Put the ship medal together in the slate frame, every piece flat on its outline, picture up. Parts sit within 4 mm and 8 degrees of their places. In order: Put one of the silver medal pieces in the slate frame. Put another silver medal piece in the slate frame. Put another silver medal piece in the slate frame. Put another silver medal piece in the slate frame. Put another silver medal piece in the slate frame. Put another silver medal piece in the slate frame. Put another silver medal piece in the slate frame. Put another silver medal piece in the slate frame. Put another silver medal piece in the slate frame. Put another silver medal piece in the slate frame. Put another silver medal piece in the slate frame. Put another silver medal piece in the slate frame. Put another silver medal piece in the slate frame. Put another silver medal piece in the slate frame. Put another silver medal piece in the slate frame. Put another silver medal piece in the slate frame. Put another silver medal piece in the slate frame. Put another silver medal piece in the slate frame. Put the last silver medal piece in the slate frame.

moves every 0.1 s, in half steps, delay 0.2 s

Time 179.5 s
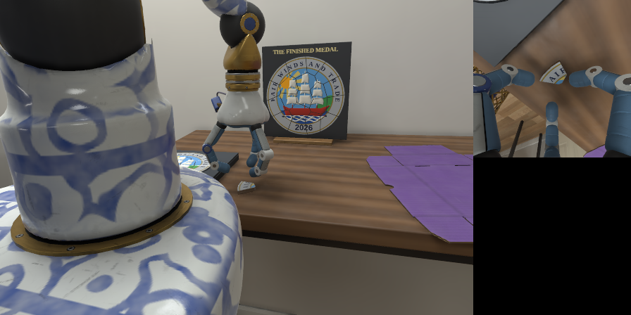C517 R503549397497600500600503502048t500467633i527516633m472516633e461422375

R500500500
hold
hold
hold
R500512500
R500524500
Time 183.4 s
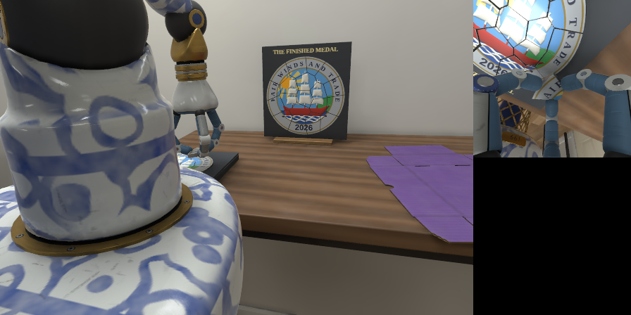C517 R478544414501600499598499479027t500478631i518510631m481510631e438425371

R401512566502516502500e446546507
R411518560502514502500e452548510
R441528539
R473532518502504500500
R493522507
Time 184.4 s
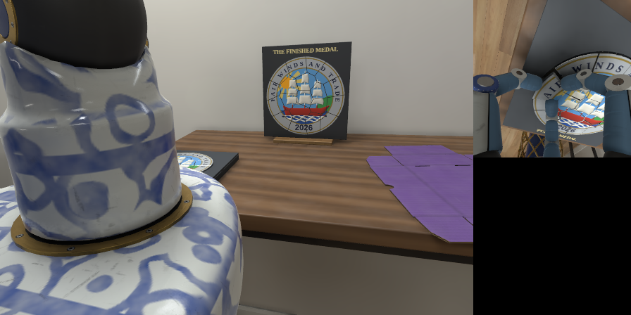C517 R448551433501600500593499462027t500478631i518510631m481510631e421440374

R502502498500500502500
R502502498499500504500
R502504498
Rt500503498i494498497m506498497
R500502500t500501499i498499499m502499499
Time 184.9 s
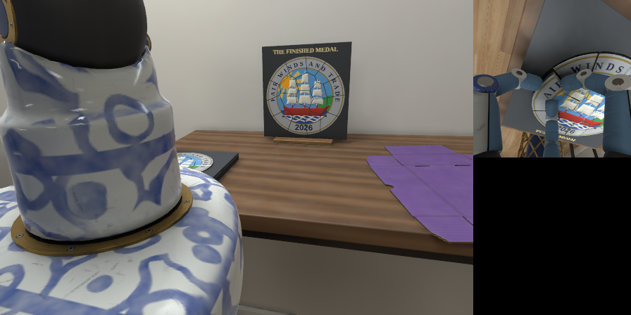C517 R448552433499600500593501462027t500478631i518510631m481510631e421440374

Rt500499500i501500500m499500500
Rt500499500i501501500m499500500
Rt500498500i502501500m499501500
Rt500497500i503502500m497502500
Rt500492501i507504501m493505501
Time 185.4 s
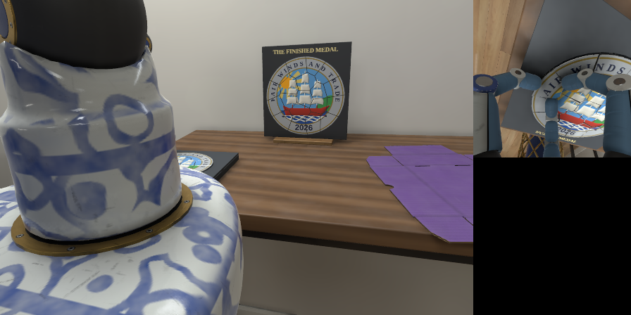C517 R448552433499600500593501462030t500476632i520511631m480510632e422440375

Ri507504501
Rm495503501
Rm497502500
hold
hold
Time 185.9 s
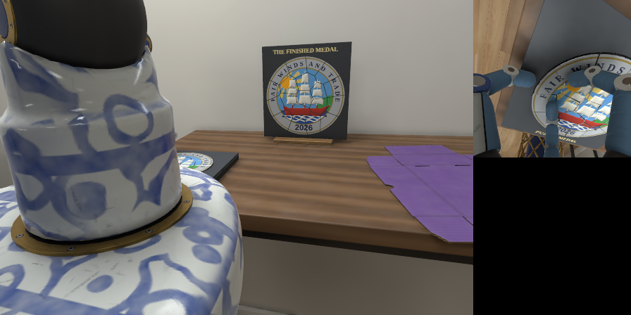C517 R448552433499600500593501462047t500468632i527515632m473515633e422440375

R500492498
R500482498
R500470500
R500464502t500498503i503502504m498501504
R500466500t500495507i508505510m493504510
R500472500t500488513i511507513m489506513
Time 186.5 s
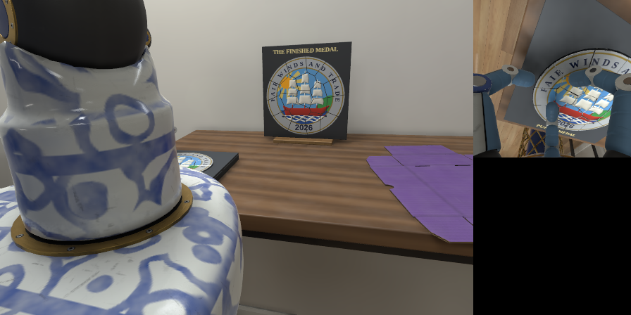C517 R448548433499600500593501462048t500468633i528515632m472516633e422438373

R500474500t500484511i514508510m486508510
R500474500t500482506i515509505m485509505
R504470501500498500500t500482501i515509501m485509501
R510464502t500483500i514508500m485509500
R512460500t500488500
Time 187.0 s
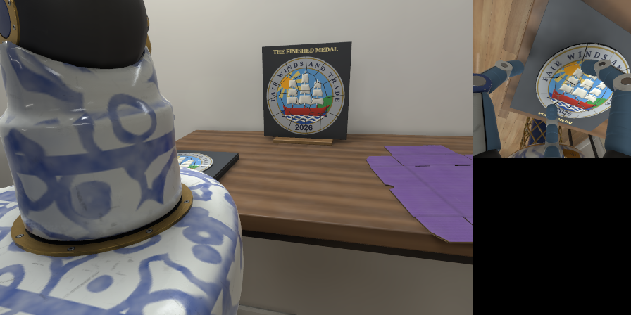C517 R448541433499600500593501463090t500448647i546527647m454526647e423434370

R514460500498498500500
R518462501
R522466502i501501500e505490493
R524472502500498498500
R526476502
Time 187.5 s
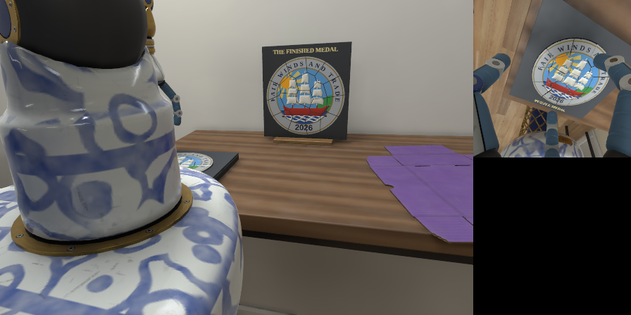C517 R452531433499600499593501464118t500433647i557533647m442534647e426430367

R530478503
R528480503
R520484501500498500500
R514488500
R512490502
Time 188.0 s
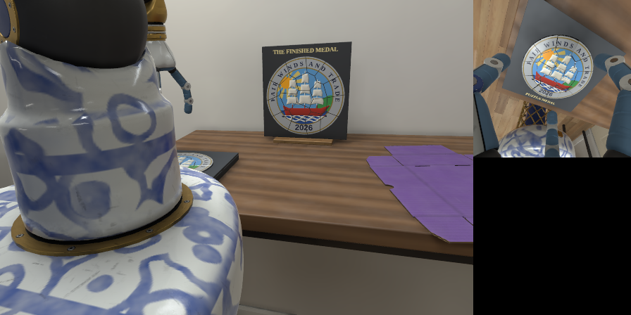C517 R459525434500600500594500465118t500433647i558534647m442534647e429428367

R512490502
R508494501
hold
hold
hold
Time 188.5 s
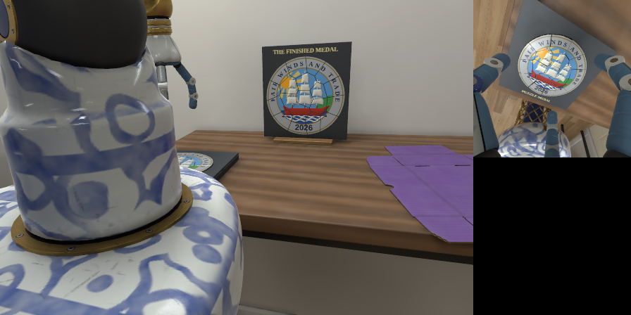C517 R462522434500600500594500466118t500433647i558534647m442534647e430427367

hold
hold
hold
hold
hold
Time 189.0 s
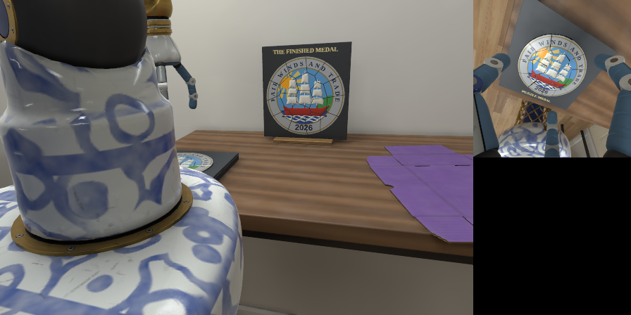C517 R462523434500600500594500466118t500433647i558534647m442534647e430427367

hold
hold
hold
hold
hold
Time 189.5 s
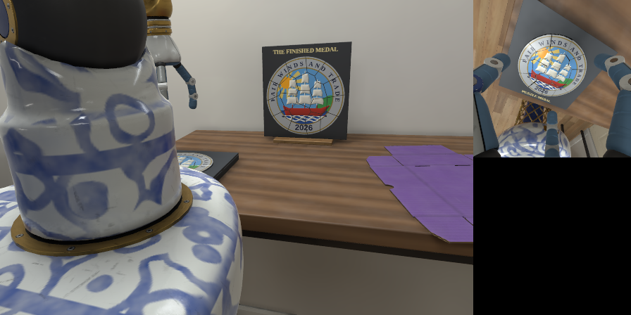C517 R462523434500600500594500466118t500433647i558534647m442534647e430427367

done
